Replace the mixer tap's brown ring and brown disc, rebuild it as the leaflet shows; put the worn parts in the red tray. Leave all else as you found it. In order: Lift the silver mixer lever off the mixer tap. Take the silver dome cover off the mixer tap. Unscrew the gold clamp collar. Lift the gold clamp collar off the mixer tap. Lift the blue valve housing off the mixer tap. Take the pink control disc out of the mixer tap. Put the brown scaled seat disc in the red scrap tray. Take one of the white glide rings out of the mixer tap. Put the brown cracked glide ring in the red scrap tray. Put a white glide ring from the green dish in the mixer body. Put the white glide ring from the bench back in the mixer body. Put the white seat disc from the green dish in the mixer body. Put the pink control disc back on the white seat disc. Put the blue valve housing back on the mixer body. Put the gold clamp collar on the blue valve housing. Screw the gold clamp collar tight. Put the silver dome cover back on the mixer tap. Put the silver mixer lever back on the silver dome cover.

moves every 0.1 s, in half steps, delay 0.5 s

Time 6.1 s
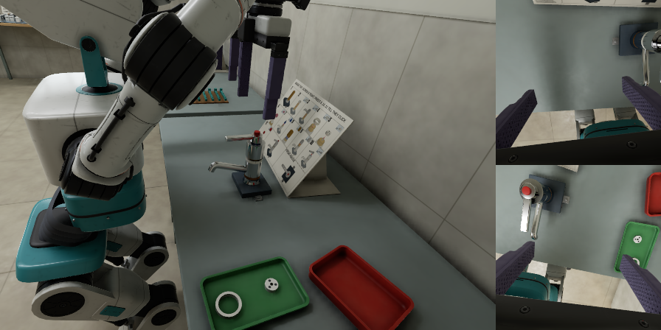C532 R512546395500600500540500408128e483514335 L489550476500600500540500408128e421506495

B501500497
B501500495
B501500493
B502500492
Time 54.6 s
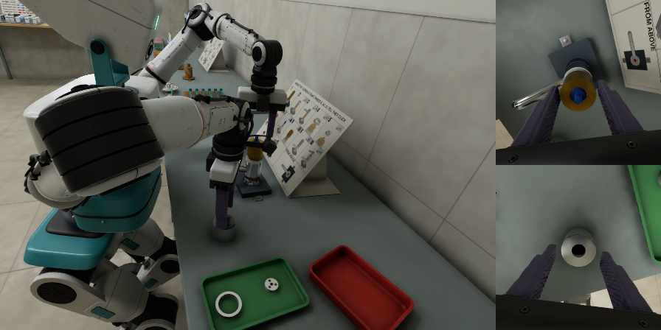C532 R500611377500600500485500401067e474526308 L518592432500600500600500496057e471515490

L500502500502614501500
L500500500502602501500
L500500500500582500460e511516505
L500500500500548500460
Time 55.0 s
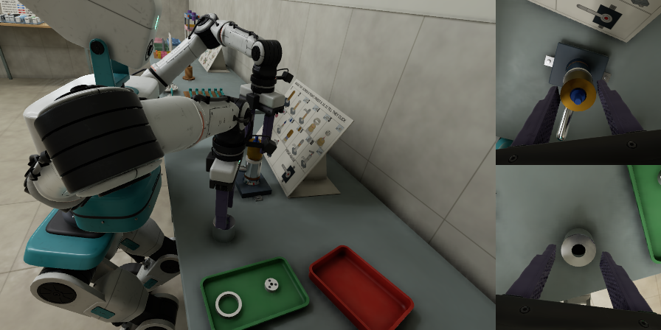C532 R500611377500600500485500401067e474526308 L518592432500600500560500420057e475522494

L498500499500516500460
hold
L500500500500500500460
L500500500500500500490
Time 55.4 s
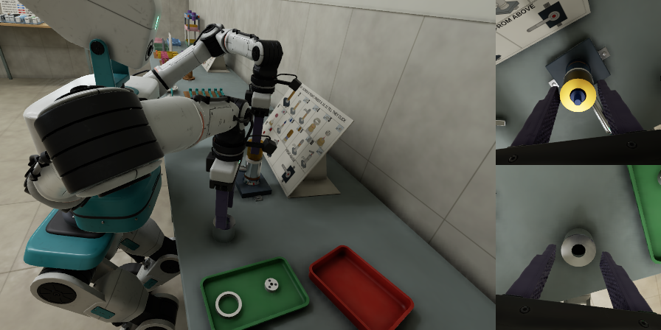C532 R500611377500600500485500401067e474526308 L518592432500600500484500401057e480529496

L500500500500494500490
L500500500500464500490
L500500500500430500500
L500500500500406500500e484476491
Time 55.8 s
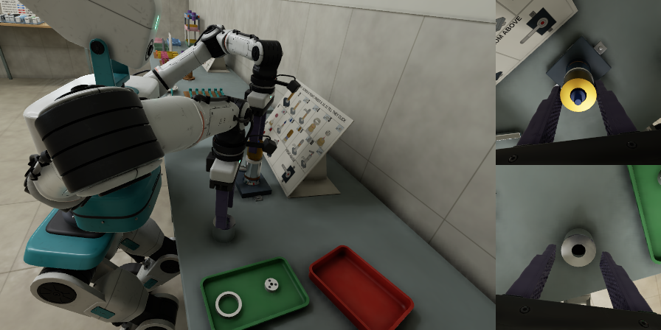C532 R500611377500600500485500401067e474526308 L518592432500600500470500405048e480529497

L500500500500392500500
L500500500500386500500e479470488
L500500500500384500500
L500500500500382500500e479470482
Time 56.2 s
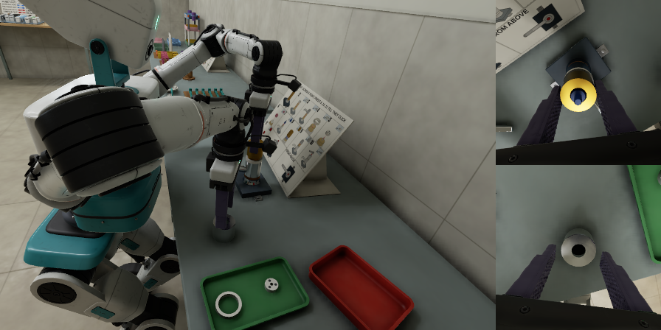C532 R500611377500600500485500401067e474526308 L518592432500600500489500401048e480529497

L500500500500384500500
L500500500500384500500e476468478
L500500500500386500500
L500500500502398501500
